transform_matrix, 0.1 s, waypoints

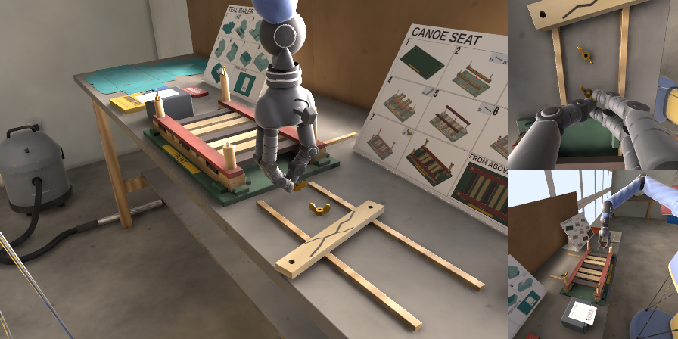R 658 -329 865, -1 0 -100, -100 9 1, 0, tips 0 -6 175, 15 8 178, -15 5 176. Base. Camera 256 -957 1244, 42 80 -43, 86 -50 -8
matrix: -0.088 -0.996 -0.010 0.658 -0.996 0.088 0.004 -0.329 -0.003 0.010 -1.000 0.865; gripper: 0.000; thumb: 0.000 -0.006 0.175; index: 0.015 0.008 0.178; middle: -0.015 0.005 0.176
base: 0.000 0.000 0.000

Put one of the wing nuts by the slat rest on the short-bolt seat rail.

matrix: -0.072 -0.997 -0.010 0.648 -0.997 0.072 -0.002 -0.305 0.003 0.010 -1.000 0.909; thumb: 0.000 0.009 0.167; index: 0.015 -0.009 0.170; middle: -0.015 -0.004 0.172
base: 0.000 0.000 0.001
